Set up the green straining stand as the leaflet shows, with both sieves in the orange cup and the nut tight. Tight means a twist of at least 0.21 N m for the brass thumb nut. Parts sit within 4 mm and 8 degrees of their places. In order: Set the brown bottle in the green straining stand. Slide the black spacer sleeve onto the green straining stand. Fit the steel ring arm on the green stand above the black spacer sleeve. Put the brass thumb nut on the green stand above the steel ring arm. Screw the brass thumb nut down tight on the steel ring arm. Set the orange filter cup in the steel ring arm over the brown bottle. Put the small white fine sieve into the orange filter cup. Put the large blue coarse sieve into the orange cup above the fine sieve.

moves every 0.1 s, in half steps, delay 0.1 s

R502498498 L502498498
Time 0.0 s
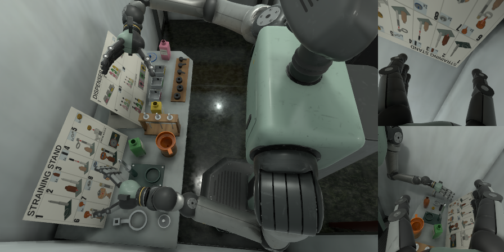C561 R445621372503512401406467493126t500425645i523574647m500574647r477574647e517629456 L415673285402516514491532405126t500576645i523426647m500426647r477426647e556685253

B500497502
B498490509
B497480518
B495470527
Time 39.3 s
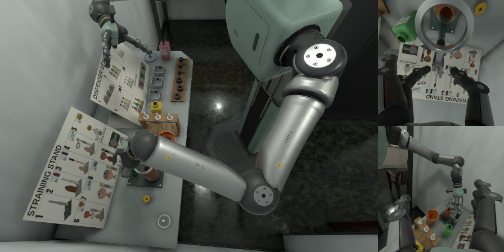C561 R441621389553512416422467446126t500425645i523574647m500574647r477574647e461629498 L431677313447585506502509400043t500530645i523408638m500469647r477410639e533624275

L525490467533452493500r500490492
L521500467536450491500i500493494e518484486
L519506464534448491500i500496496e518484486
L519512466533448493500i500496497r500498498
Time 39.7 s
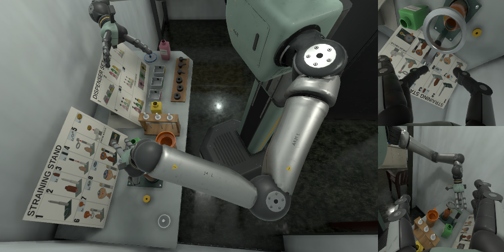C561 R441621389553512416422467446126t500425645i523574647m500574647r477574647e461629498 L435676305450586509538531413051t500534645i523400631m500466647r477399630e538623272

L518522472531450492500
L518526476532450490500
L515528478532448490500
L513532478532448490500
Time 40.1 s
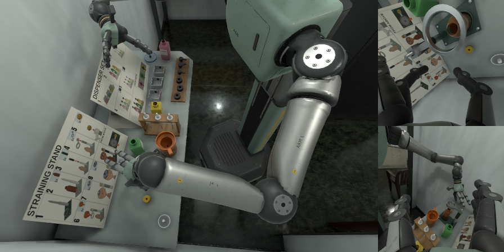C561 R441621389553512416422467446126t500425645i523574647m500574647r477574647e461629498 L439681299453587511570545444051t500535645i523398629m500466647r477398629e542625271

L513532480530448490500
L513534482530448488500
L510534483530448490500
L510534485530448490500
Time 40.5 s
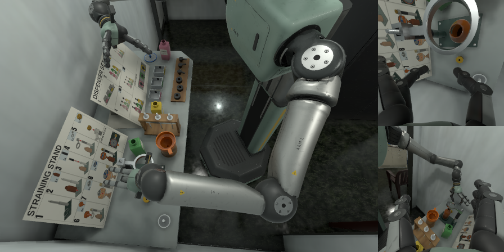C561 R441621389553512416422467446126t500425645i523574647m500574647r477574647e461629498 L441687295456589513587546481051t500535645i523398629m500466647r477397629e544629272

L510536485528446488500
L510534487528448488500
L510534487528448488500
L510536485526446488500
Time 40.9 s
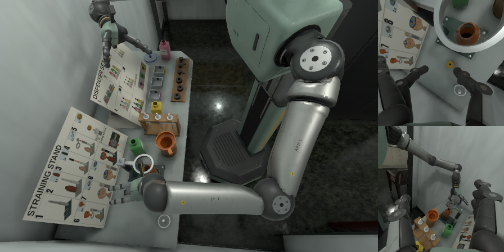C561 R441621389553512416422467446126t500425645i523574647m500574647r477574647e461629498 L443696291459590516588535531051t500535645i523398629m500466647r477397629e545634273

L510536485526446488500
L510536487526448488500
L508532489524450487500
L507532493520454489500e491510509
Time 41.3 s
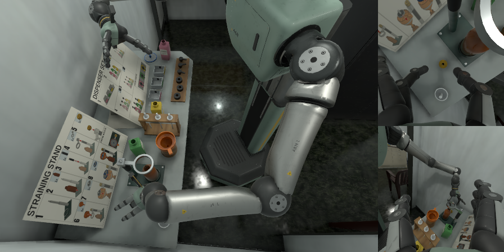C561 R441621389553512416422467446126t500425645i523574647m500574647r477574647e461629498 L444705288462591518571516569051t500535645i523398629m500466647r477397629e545638275

L505532495518460490500
L501536496513470492500
L498538500509478495500
L498534502504488499500
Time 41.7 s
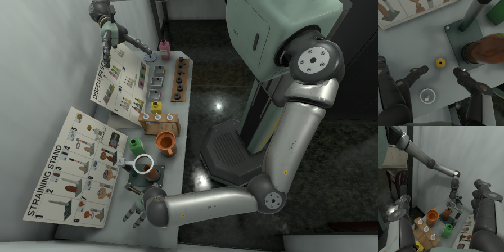C561 R441621389553512416422467446126t500425645i523574647m500574647r477574647e461629498 L444713287464591519550501587051t500535645i523398629m500466647r477397629e543641277

L500526502
L500514502500500500500
hold
hold
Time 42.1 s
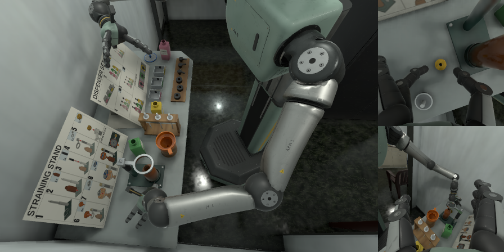C561 R441621389553512416422467446126t500425645i523574647m500574647r477574647e461629498 L444718287464591519547500588051t500535645i523398629m500466647r477397629e542643279

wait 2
L500508500t500497500m500504500
L496520501t500495500m500505500
L495526505m500505500
L495524505t500497499m500504499
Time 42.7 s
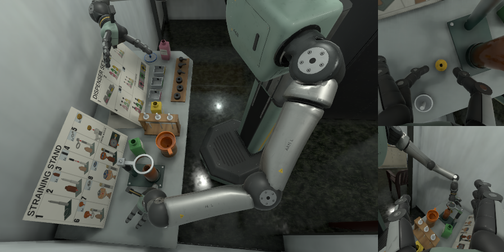C561 R441621389553512416422467446126t500425645i523574647m500574647r477574647e461629498 L443720287464591519547500588047t500533645i523398629m500469647r477397629e541644280

L497522504t500491498i500503503m500514497r500503503
L498520502t500499500i500499500m500502500r500500501
L499516504t500493499i500503502m500510498r500503503
L499512504t500502501i500499499m500495502r500499499
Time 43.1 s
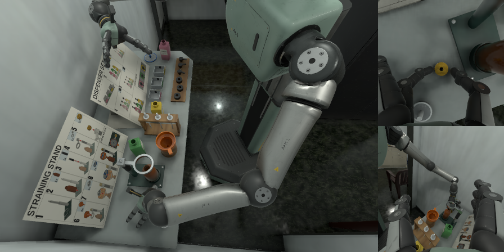C561 R441621389553512416422467446126t500425645i523574647m500574647r477574647e461629498 L442725288464591519547500588031t500527644i523398630m500478645r477398630e540645282

Li500498498
L502500500i500497498m500494501
Li500496496r500497497
Li500498498
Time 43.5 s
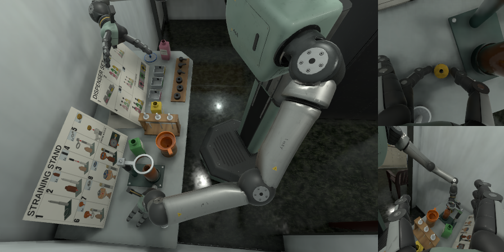C561 R441621389553512416422467446126t500425645i523574647m500574647r477574647e461629498 L441727288464591519547500588036t500528645i523400631m500474647r477400631e539646283

Lt500498500m500502500r500498498
L502498502t500495500m500506500
L502500502t500491500m500509500
Lt500489500m500511500
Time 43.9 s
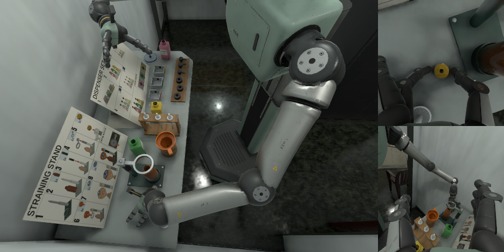C561 R441621389553512416422467446126t500425645i523574647m500574647r477574647e461629498 L441727288464591519547500588035t500527645i523398629m500475646r477400632e539646283

Lt500495499i500501501m500507498r500498498
Lt500489496i500505505m500518493r500501500
Lt500482491i500506505m500529485r500503503
Lt500480491i500506505m500530485r500505504
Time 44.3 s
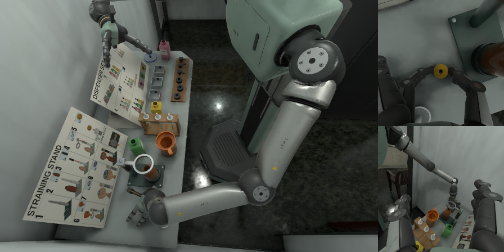C561 R441621389553512416422467446126t500425645i523574647m500574647r477574647e461629498 L441727288464591519547500588025t500522645i523398630m500479647r477401632e539646283

Lt500478491i500506505m500532485r500505504
Li500506505r500505504
Li500507505r500504503
Lr500503502
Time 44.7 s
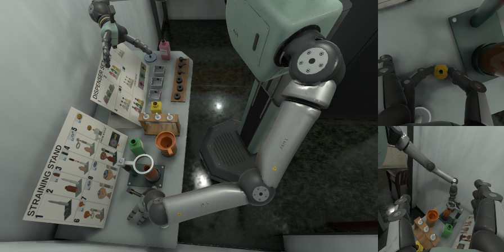C561 R441621389553512416422467446126t500425645i523574647m500574647r477574647e461629498 L441727288464591519547500588023t500521644i523406636m500481646r477407638e539646283

L502496502
Li500503502m500532484r500502501
Li500504502r500502501
hold
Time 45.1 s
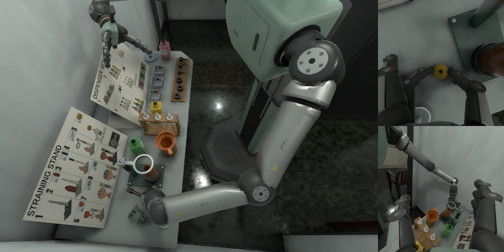C561 R441621389553512416422467446126t500425645i523574647m500574647r477574647e461629498 L441727289464591519547500588023t500521644i523412640m500481646r477411640e539646283

Lr500504502
L504488501i500503502r500504502
L504470501i500504502r500504502
L502448500r500504502
L502430500
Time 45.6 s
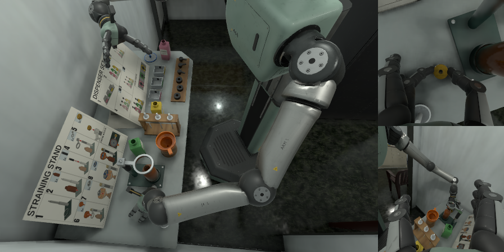C561 R441621389553512416422467446126t500425645i523574647m500574647r477574647e461629498 L441725289464591519547500588023t500521644i523417643m500481646r477416642e540646282

L502412500i500502501r500504502
L500398498
L499390496500500502500e489446476
L497384492495500503500e497426467
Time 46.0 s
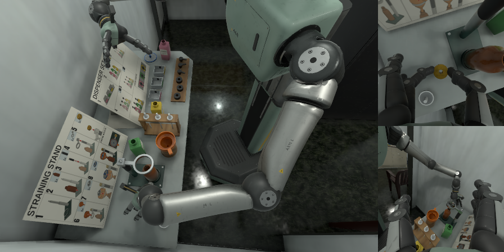C561 R441621389553512416422467446126t500425645i523574647m500574647r477574647e461629498 L441707288464591519547500588023t500521644i523420644m500481646r477420644e540640279

L499394490485500508500e505426466
L497406490470502514500e516438470
L491418509463508517500
L474422539463514515500
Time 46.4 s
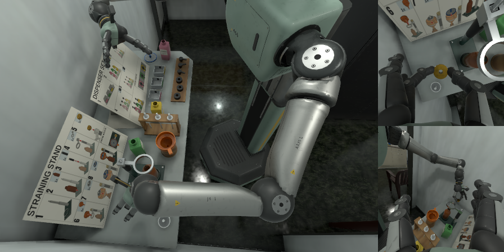C561 R441621389553512416422467446126t500425645i523574647m500574647r477574647e461629498 L440685286458590508547514587023t500521644i523420645m500481646r477420645e542625271

L462432565475524504500e443454514
L456448581493534493500e428430520
L461464575509536483500e427428528
L468474564519536481500e428432534
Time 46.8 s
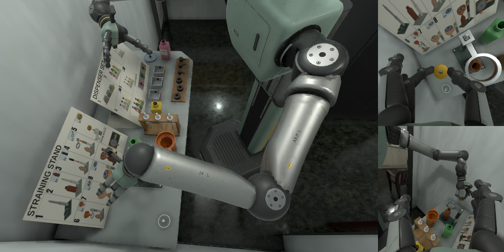C561 R442621389553512416422467446126t500425645i523574647m500574647r477574647e461629498 L434672296453588499557532576023t500521644i523420645m500481646r477420645e534615273

L477478549523534481500e436442537
L482482538523528483500e441456542
L488490531520522487500e448466539
L488498531518516488500e452470540
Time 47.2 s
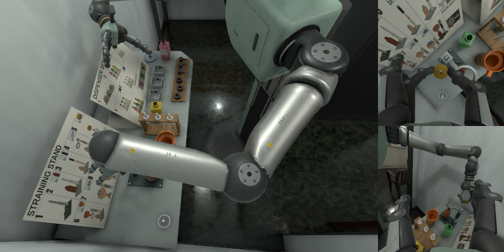C561 R441621389553512416422467446126t500425645i523574647m500574647r477574647e461629498 L427667310470593523580511560023t500521644i523420645m500481646r477420645e521603281

L491506523513510492500e461482533
L496514514507504497500e479496519
L501514504502502500500e491502509
Le493502505
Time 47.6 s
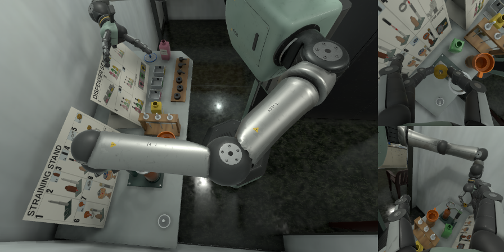C561 R441621389553512416422467446126t500425645i523574647m500574647r477574647e461629498 L425668315479591534585500553023t500521644i523420645m500481646r477420645e514599287

L504500499
hold
hold
hold
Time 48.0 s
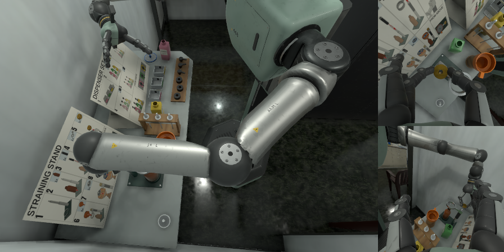C561 R441621389553512416422467446126t500425645i523574647m500574647r477574647e461629498 L425669315479591535585500552023t500521644i523420645m500481646r477420645e514599287

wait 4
L504502501
L502506502
L502508502498500500500e491492509
Re497500495 L502508502496500497500e486488512
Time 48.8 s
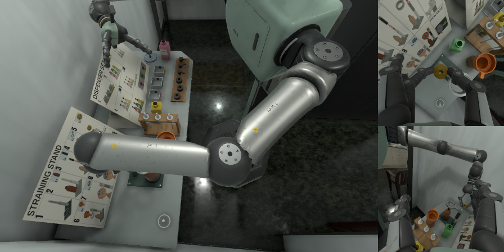C561 R441621389553512416422467446126t500425645i523574647m500574647r477574647e461629498 L425670315479591535585500552023t500521644i523420645m500481646r477420645e514599287

L502506502e486492510
L504506503
L502504502
L504510501
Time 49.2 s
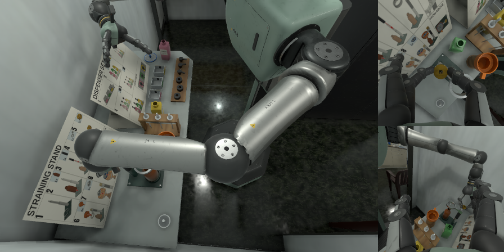C561 R441621389553512416422467446126t500425645i523574647m500574647r477574647e461629498 L424672316480592533585500552023t500521644i523420645m500481646r477420645e513598288

L504510499
L504508499
L504508501
L504508501
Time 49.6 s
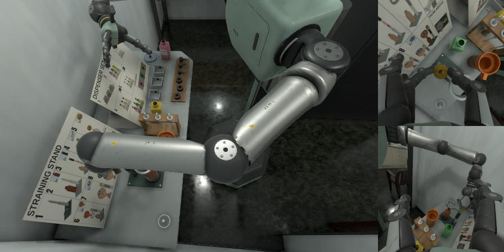C561 R441621389553512416422467446126t500425645i523574647m500574647r477574647e461629498 L424674316480592533585500552023t500521644i523420645m500481646r477420645e513599288

L504508501
L502506500
L502508500
L502508500
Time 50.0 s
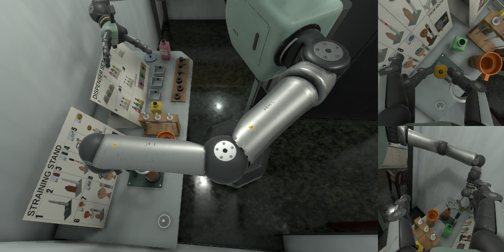C561 R441621389553512416422467446126t500425645i523574647m500574647r477574647e461629498 L425677316480592533585500552023t500521644i523420645m500481646r477420645e513600288

L502508500
L502498500
hold
hold
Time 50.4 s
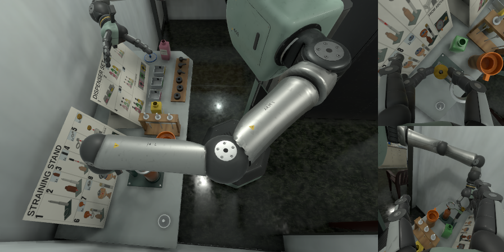C561 R441621389553512416422467446126t500425645i523574647m500574647r477574647e461629498 L425677316480592533585500552022t500521644i523420645m500481646r477420645e513600288

hold
hold
hold
L502500502498500498500t500480492m500531485r500501500
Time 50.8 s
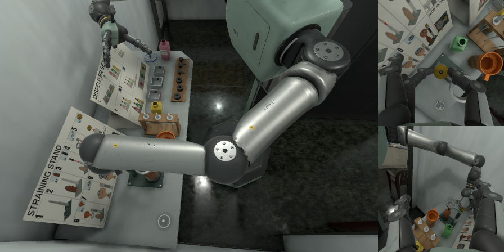C561 R441621389553512416422467446126t500425645i523574647m500574647r477574647e461629498 L425677316480592533585500552022t500521644i523420645m500481646r477420645e513600288

L502500502487494492500t500490497m500516495
L501498504476488484500t500501500m500501500r500499500e459472547
L501498504473480480500m500499500r500499500e450460564
L499500504473474478500e444458581
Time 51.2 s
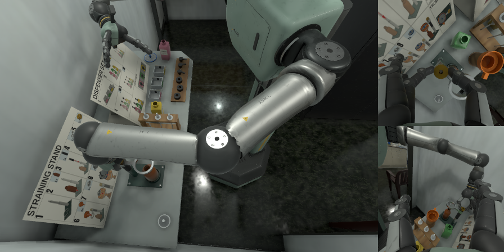C561 R441621389553512416422467446126t500425645i523574647m500574647r477574647e461629498 L424677316486597521582500557025t500523645i523420645m500480646r477420645e509597292

L500500502473464476500t500500499m500500499e442466595
L502496502477460478500t500501500m500499500
L502496500486470488500t500502500m500498500e463494573
L504498499495484495500t500502500m500498500
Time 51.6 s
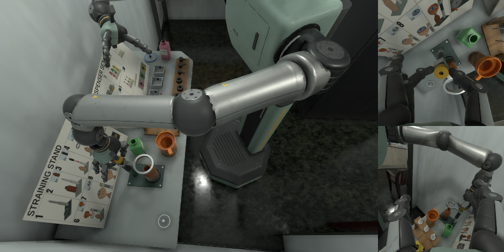C561 R441621389553512416422467446126t500425645i523574647m500574647r477574647e461629498 L424677317499600502564499576028t500524644i523420645m500478646r477420645e498590310

L507496497498492500500t500501500i500499499m500498500r500499499
Lm500499500
Li500497499r500497499
L506500501i500491495r500491495
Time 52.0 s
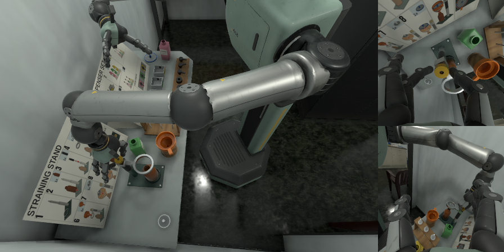C561 R441621389553512416423467446126t500425645i523574647m500574647r477574647e461629498 L424677316500600500560500580031t500526645i523420644m500476646r477420644e497589314

hold
L506500499500502500500t500499500i500481486m500501500r500481486
L506500499500508500500t500496500m500504500
L508500497500518500500
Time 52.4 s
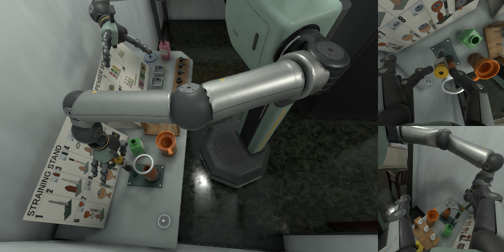C561 R441621389553512416422467446126t500425645i523574647m500574647r477574647e461629498 L424677317500600500561500579031t500525645i523406636m500477646r477406636e497589314

L508500499500534500500t500496500m500504500
L508500499500552500500t500499500m500501500
L506498499500580498500t500492498i500502502m500513496r500502502
L505498497500604498500t500484494i500504503m500525489r500505504e496480516
